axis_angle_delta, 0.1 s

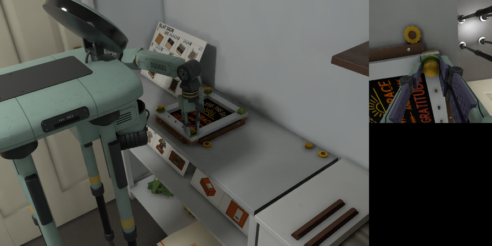R 477 -30 67, 0 0 -100, -99 17 0, 31. Base. Camera -186 -972 848, 46 70 -55, 81 -58 -5

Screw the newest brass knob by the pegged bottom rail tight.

position: 0.0 0.0 0.0; rotation: 0.00 0.00 1.00 29.5
